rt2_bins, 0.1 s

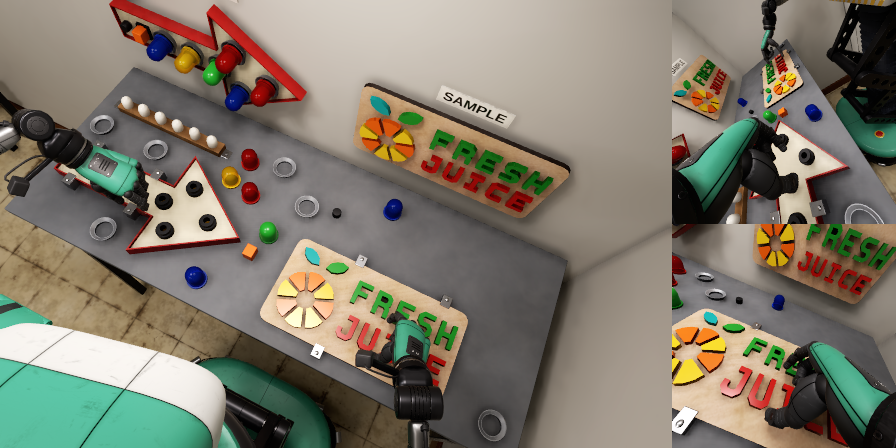R 364 -224 58, 2 32 -95, 100 -3 1, 44, tips 15 6 124, 15 87 126, 7 43 74, -10 40 65, -21 39 59. L 362 349 142, 0 0 -100, -16 99 0, 22, tips 15 -21 124, 15 -73 126, 6 -43 74, -10 -40 66, -21 -39 59. Base. Camera 158 -150 960, 39 12 -91, 43 -90 7

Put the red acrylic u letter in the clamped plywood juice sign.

0 133 113 134 119 127 151 137 128 128 128 128 128 128 128 128 128 128 128 128 128 128 128 128 128 128 128 128 128 197 128 128 128 128 128 128 128 128 128 128 128 128 128 128 128 128 128 128
